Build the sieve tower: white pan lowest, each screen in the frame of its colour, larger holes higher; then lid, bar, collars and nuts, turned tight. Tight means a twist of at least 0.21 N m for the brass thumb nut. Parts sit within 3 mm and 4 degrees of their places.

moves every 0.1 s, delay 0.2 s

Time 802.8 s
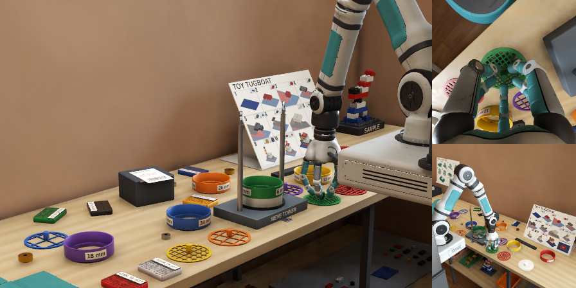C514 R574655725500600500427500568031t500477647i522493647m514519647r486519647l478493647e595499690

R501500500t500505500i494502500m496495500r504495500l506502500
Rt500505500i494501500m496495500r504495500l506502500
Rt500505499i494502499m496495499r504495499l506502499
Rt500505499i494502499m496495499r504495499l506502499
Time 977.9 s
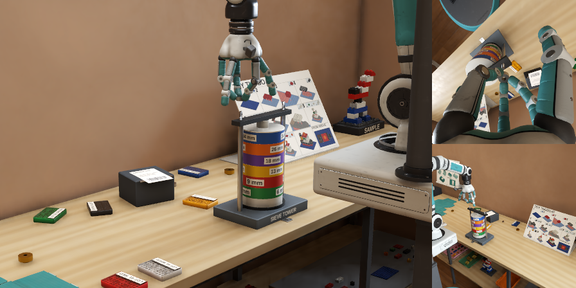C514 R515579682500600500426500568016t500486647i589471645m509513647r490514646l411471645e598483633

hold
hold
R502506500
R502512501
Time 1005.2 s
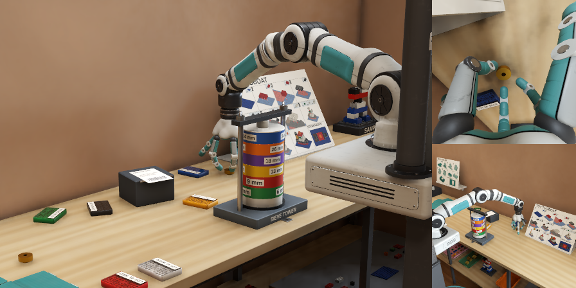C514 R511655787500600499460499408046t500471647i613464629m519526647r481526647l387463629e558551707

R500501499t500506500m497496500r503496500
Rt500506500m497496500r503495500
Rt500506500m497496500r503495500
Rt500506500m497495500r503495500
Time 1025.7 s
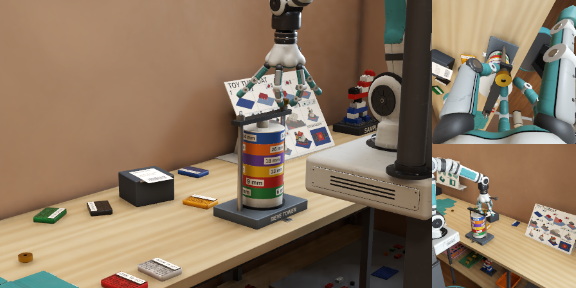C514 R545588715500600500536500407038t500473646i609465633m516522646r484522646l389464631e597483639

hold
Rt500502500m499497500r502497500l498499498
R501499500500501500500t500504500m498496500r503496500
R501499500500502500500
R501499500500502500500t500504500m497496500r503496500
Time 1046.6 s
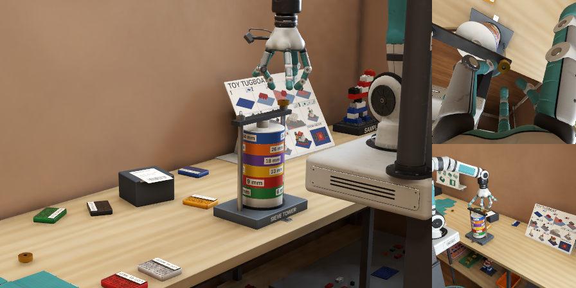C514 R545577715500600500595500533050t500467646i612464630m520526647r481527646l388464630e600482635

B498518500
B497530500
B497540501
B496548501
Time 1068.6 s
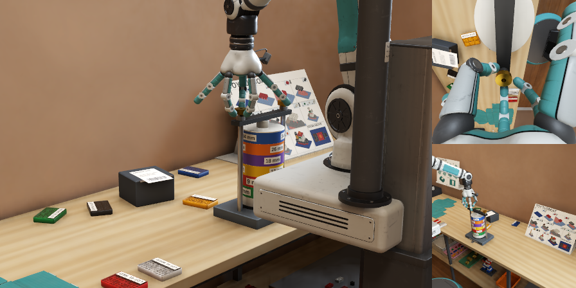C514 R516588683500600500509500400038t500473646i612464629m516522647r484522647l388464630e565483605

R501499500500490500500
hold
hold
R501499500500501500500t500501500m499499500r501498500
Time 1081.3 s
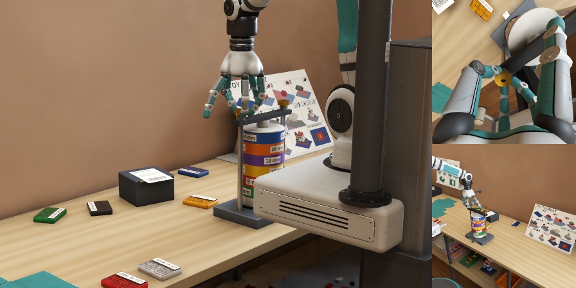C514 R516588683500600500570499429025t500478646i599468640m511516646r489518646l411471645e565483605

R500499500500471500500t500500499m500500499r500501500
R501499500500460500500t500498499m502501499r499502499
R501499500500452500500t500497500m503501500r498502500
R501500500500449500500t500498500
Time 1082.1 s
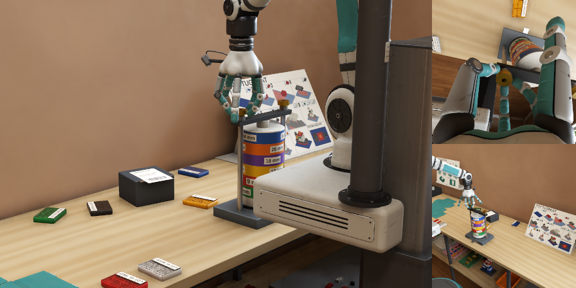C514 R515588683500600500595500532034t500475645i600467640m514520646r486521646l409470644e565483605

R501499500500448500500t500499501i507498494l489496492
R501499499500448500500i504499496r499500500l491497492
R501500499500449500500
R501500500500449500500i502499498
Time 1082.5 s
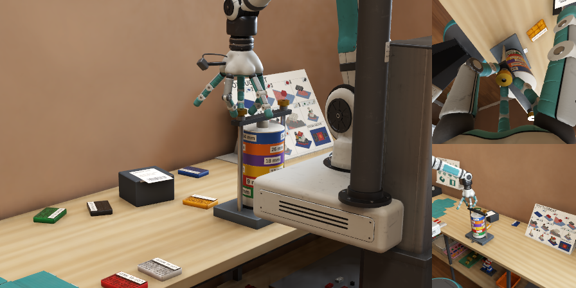C514 R516588683500600500552500585037t500473646i610464632m515522647r485522646l393465635e565483605

R501499500500448500500l494498494
R501499500500448500500l493498494
R501499500500449500500
R501499500500449500500l496499496
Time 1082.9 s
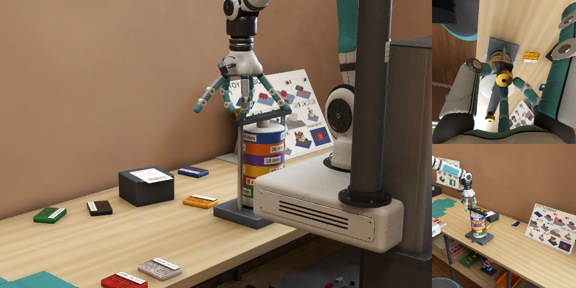C514 R516588683500600500466500594038t500473647i613463629m516522647r484522646l391465633e565483605

R501499500500448500500l500500499
R501500500500448500500
R501500500500449500500
R501499500500449500500
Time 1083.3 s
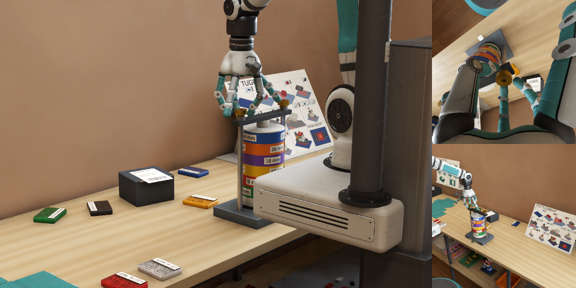C514 R515588683500600500409500541038t500473647i613463629m516522647r484522646l388463629e565483605

R501499500500448500500l500500501
R501499500500448500500l499500500
R501500500500449500500
R501500499500449500500
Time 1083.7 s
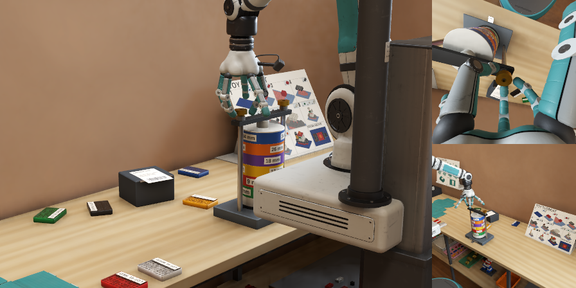C514 R515588683500600500407500463038t500473647i613463629m516522647r484522646l387463628e565483605

R501499499500448500500
R501499500500448500500
R501499500500449500500
R501499500500449500500
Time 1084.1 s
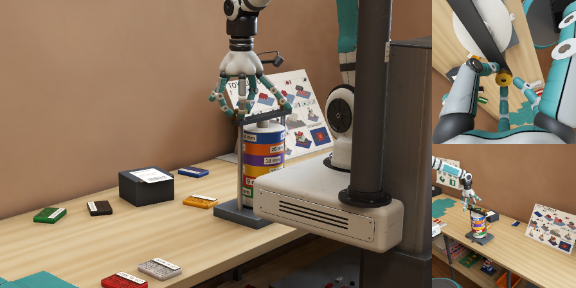C514 R515588683500600500452500412038t500473647i613463629m516522647r484522646l388464630e565483605

R501499500500452500500
R501500500500470500500
hold
hold
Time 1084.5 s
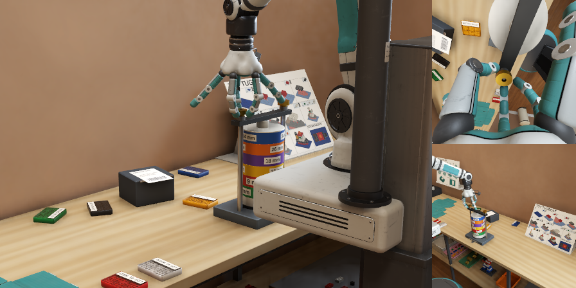C514 R515588683500600500532500405038t500473647i613463629m516522647r484522646l388464630e565483605

hold
Rt500503500m498497500r501498500
R501499500500501501500t500505500m497496500r502497500
Rt500505500m497496500r502497500
R502499499500502500500t500505500m497495500r503497500
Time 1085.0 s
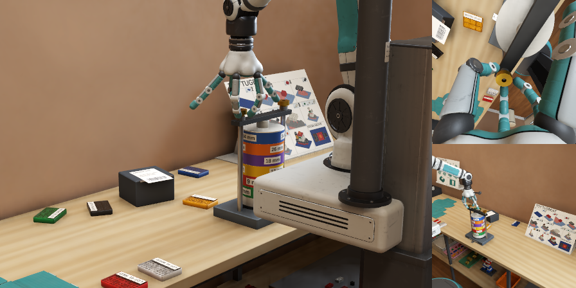C514 R515588683500600500535500406037t500474647i613463629m515522647r484522646l388464630e565483605

R501499499500504500500t500505500m499497500r503497500
R501500500500506500500t500500499m500500499r503496501
R501500500500516500500t500500499r502496500
R501500500500529500500t500507497i499500501m496494497r502497498l499499499
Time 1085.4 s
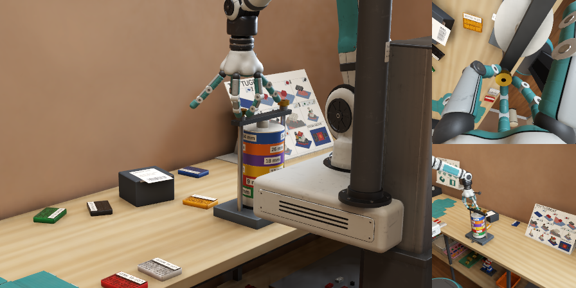C514 R516588683500600500532500405028t500478647i613463629m513518647r487518646l388464630e565483605

R501499500500540500500t500517492i496501504m491487494r506490493l502500501
R501499500500547500500t500525486i494502505m487482489r511484488l505501504
R501499500500551500500t500527483i494502505m485479486r513481486l506502505
R501499499500552500500i494502505l506502505
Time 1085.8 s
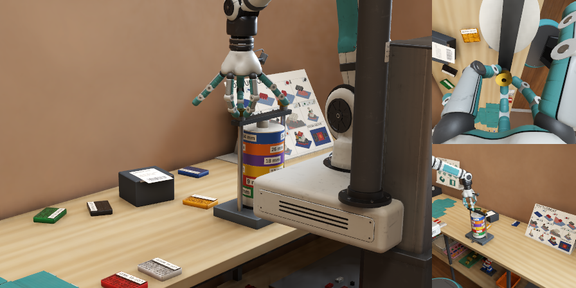C514 R515588683500600500482500402025t500479647i611464631m513517647r489517646l390464631e565483605

R501499499500552500500i494502505l506502505
R501499500500551500500i494502505l506502505
R501499500500551500500i494502504m487479486l506502504
R501499499500552500500i494502504l505502504
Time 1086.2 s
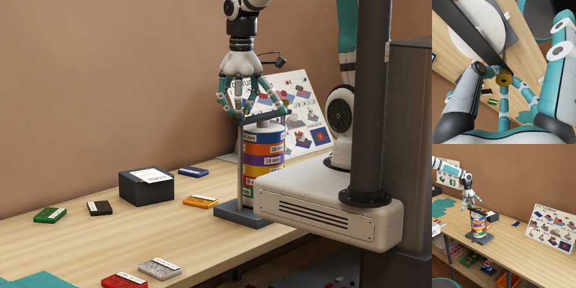C514 R516589683500600500417500444024t500480646i604466637m512517647r489516646l396466637e565483605

R501499499500552500500i494502504l503501502
R501499500500551500500i494502504l503501502
R501499500500551500500l500500499
R501499499500552500500
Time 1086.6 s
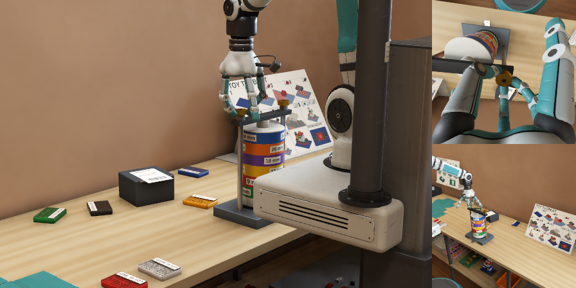C514 R515589683500600500401500510024t500480646i598468641m512517647r489516646l401468640e565483605

R501499499500552500500
R501499499500551500500
R501499499500551500500
R501499500500551500500
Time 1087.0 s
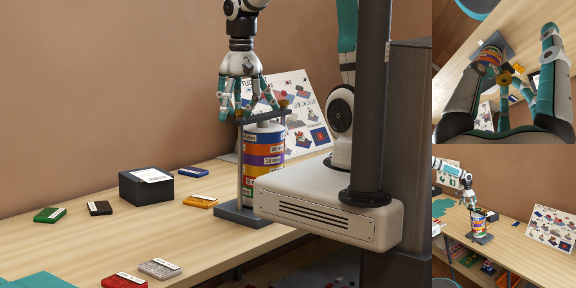C514 R515589683500600500438500578024t500480646i593469644m512517647r489517646l405469643e565483605

R501499500500552500500
R501499499501552500500
R501499499501551500500
R501499500500551500500m487478486
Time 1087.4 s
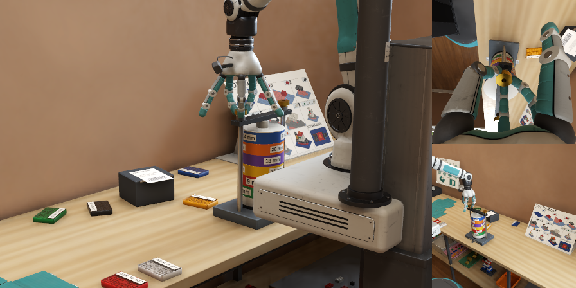C514 R515589683500600500522500598024t500480646i593469644m512517647r489516646l405469643e565483605

R501499500500552500500
R501499500500552500500
R501499500500551500500
R501499500500551500500
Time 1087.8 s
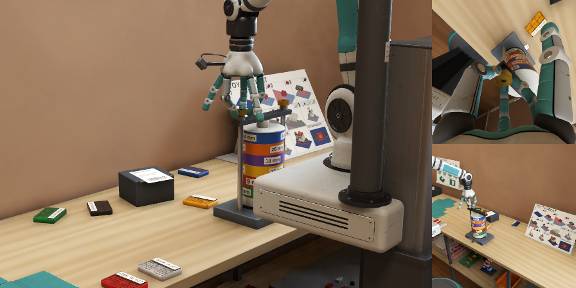C514 R515589683500600500585500553024t500480646i593469644m512517647r489517646l405469643e565483605

R501499500500552500500
R501499500500552500500
R501499500500551500500
R501499499500548500500
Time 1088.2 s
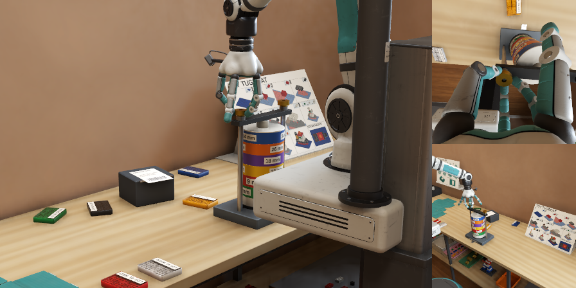C514 R515589683500600500597500477024t500480646i593469644m513517647r489517646l405469643e565483605

R501499499500530500500
hold
hold
hold
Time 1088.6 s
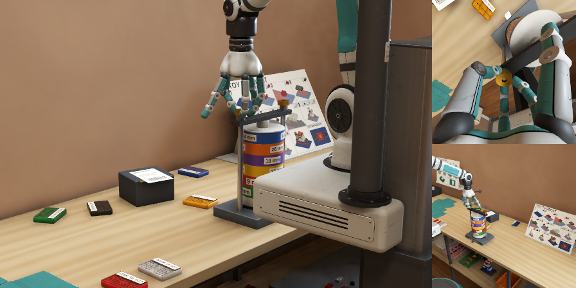C514 R515589683500600500570500429024t500480646i593469644m513517647r489517646l405469643e565483605

Rt500513493m493488494r506490494l497499498
R502499500500499501500t500499500m500499500r501500500l499500500
R502499500500497501500m500501500r500501500
R501499500500493500500m501501500r500501500
R501500500500483500500t500500499r500501499
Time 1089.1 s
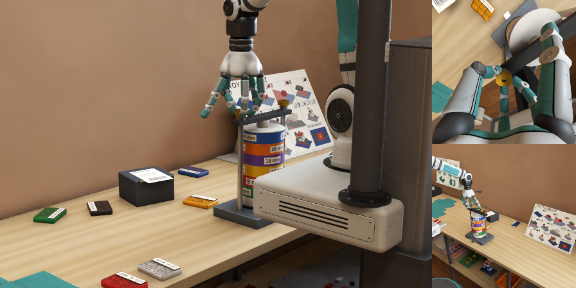C514 R516589683500600500571500430027t500478647i593469644m513517647r488517647l405469643e565483605

R501500500500472500500i501500499m501501499r500501499
R501499500500461500500t500496500i505499497m503504500r497504500l496499497
R501499500500454500500t500494500i511497493m503504500r496505500l490497493
R501499500500451500500t500496500i512496492m502503500r496504500l487496491
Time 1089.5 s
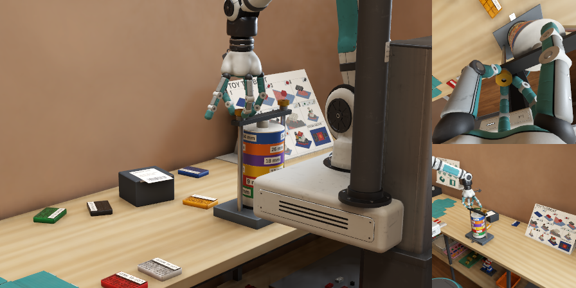C514 R516589683500600500590500457030t500477646i593469644m514519647r487519646l405469643e565483605

R501500500500451500500i511496492r498501501l488496490
R501500500500451500500i508497493l492497493
R501499499500450500500i507498494r500499500l494498494
R501499499500450501500l494498494
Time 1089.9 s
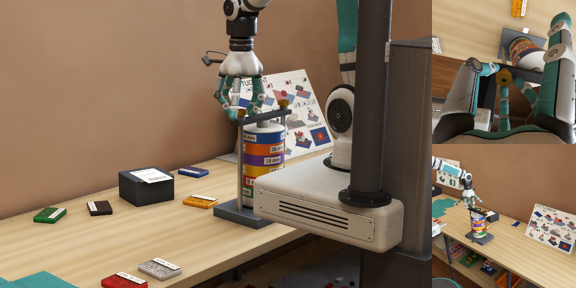C514 R516589683500600500596500530039t500473646i607465635m516522647r484523647l393466635e565483605

R501499500500451501500l496499496
R501499500500451500500i503499497l498499498
R501499500500450500500
R501500500500450500500
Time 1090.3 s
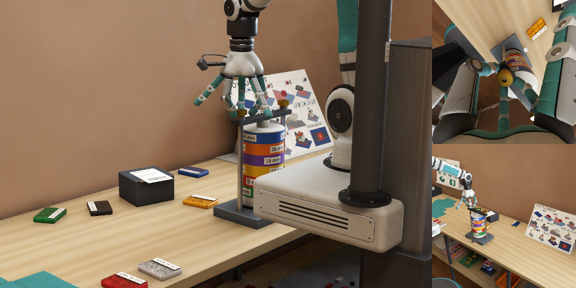C514 R516589683500600500548500588039t500472646i612464630m516522647r484522646l391465633e565483605

R501500500500451500500l496499496
R501499500500451500500i502499498
R501499500500450500500
R501499500500450500500l498499498
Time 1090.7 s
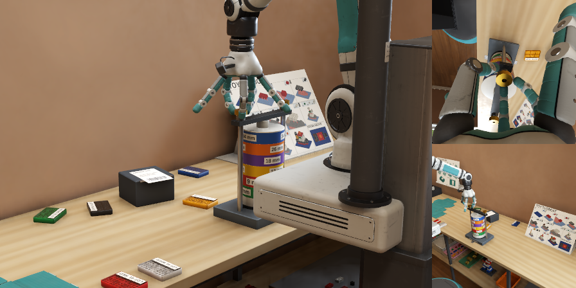C514 R516589683500600500483500599039t500472646i611464631m516522647r484522646l391465633e565483605

R501499500500451500500i501500499
R501500500500451500500
R501500500500451500500l496499496
R501499500500451500500
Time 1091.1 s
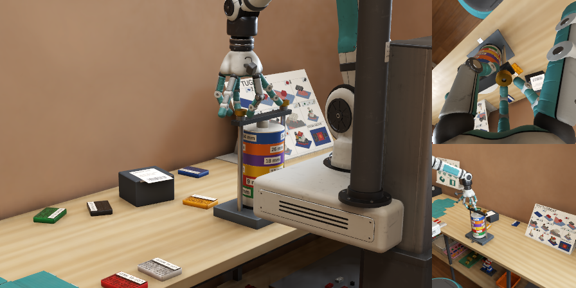C514 R516589683500600500414500552039t500472646i612463630m516522647r484522646l391465633e565483605

R501499499500450500500
R501500499500450500500i502499498l498499498
R501500500500451500500
R501499500500451500500
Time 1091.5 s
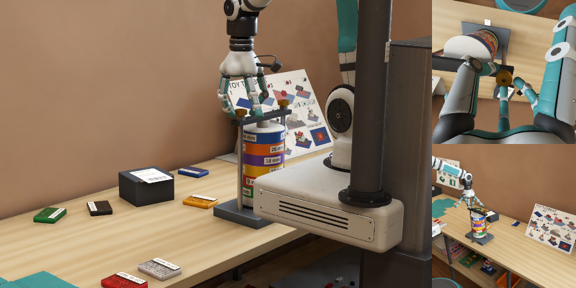C514 R516589683500600500402500478039t500472646i611464631m516522647r484522646l391465633e565483605

R501499500500450500500l496499496
R501499500500450501500
R501499500500454501500
R501499500501472500500l498499498
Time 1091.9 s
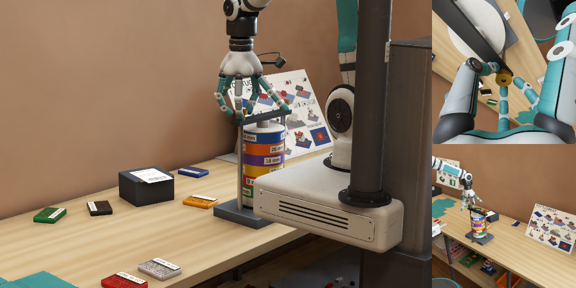C514 R516589683500600500445500416039t500472646i613463629m516522647r484522646l391465633e565483605

hold
R501500499500499500500
Rl496499496
hold
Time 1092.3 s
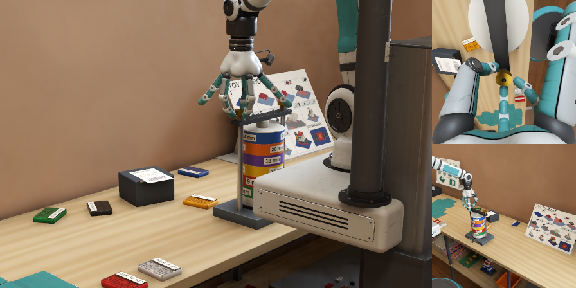C514 R515589683500600500477500403039t500472646i613463629m516522647r484522646l391465633e565483605

Rt500501500m499498500r501499500
R501499500t500505500m497496500r503497500
R501499500500501500500
R501499500500502500500t500505500m496496500r503496500
R501499500500502500500t500505500m496496500r503496500
R501499500500503500500t500499500m497495500r503496500
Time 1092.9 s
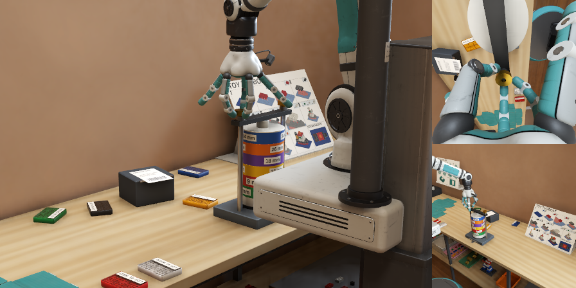C514 R516589683500600500476500403031t500477647i613463629m514519647r486519646l391465633e565483605

R501500500500506500500t500502499m499498499r500499499
R501500500500517500500t500511494i498501502m494492494r505492495l498499498
R501500500500528500500t500521488i495502504m489486489r510485490l501500500
R501500500500539501500t500526484i493503506m485482486r513480486l504501503
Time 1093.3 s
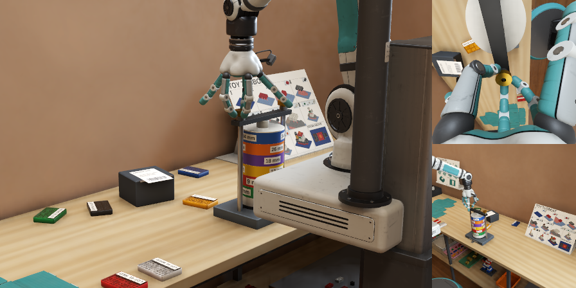C514 R516589683500600500467500406028t500477647i613463629m513516647r487518647l391465633e565483605

R501499500500547500500i494502505l505502504
R501499500500550500500i494502505l503501503
R501499500500550500500i494502505l502501501
R501498500500550500500i494502504r511479487
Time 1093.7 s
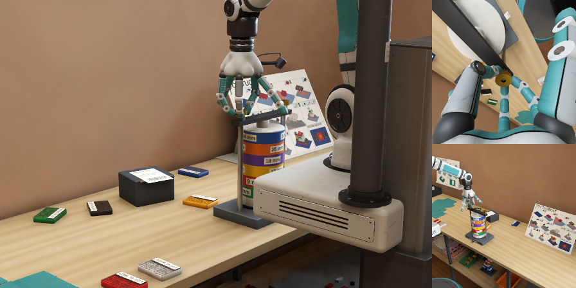C514 R516589683500600500418500443024t500480646i606466635m511515646r489518646l399467639e565483605

R501499500500550500500t500523485i494502504l502501501
R501499500500550500500i494502504l505502503
R501498500500550500500i494502504l506502504
R502499500500550500500
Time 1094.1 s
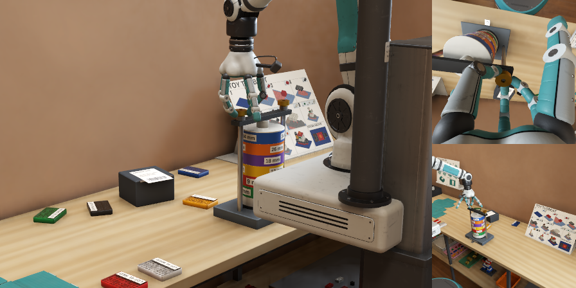C514 R515589683500600500400500507024t500480646i600468640m511515646r489518646l400468640e565483605

R502499500500550500500
R502498500500550500500
R502498500500550500500
R502498500500550500500
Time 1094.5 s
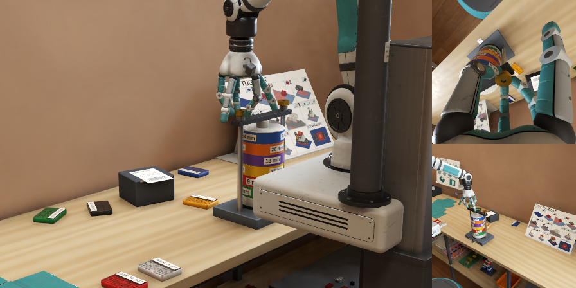C514 R515589683500600500441500581024t500480645i594470644m511515646r489518646l406470643e565483605

R502498500500550500500m486483487r510478486
R502498499500550500500
R502498499500550500500
R502498499500550500500
